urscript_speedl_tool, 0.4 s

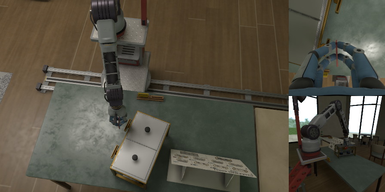R -146 1367 544, 0 98 -19, -100 1 5, 0, tips 19 -8 146, 18 7 147, -18 7 146, -18 -7 146. Base. Camera 1607, 0 89 46, 100 0 0

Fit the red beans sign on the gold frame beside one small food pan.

speedl(in_tool([0.207, 0.032, 0.020, -0.13, 0.00, 0.61]), a=5)
rq_move(254)
set_thumb([0.000, 0.000, 0.000])
set_index([0.000, 0.000, 0.000])
set_middle([0.000, 0.000, 0.000])
set_ring([0.000, 0.000, 0.000])
set_base([0.000, 0.000, 0.000])
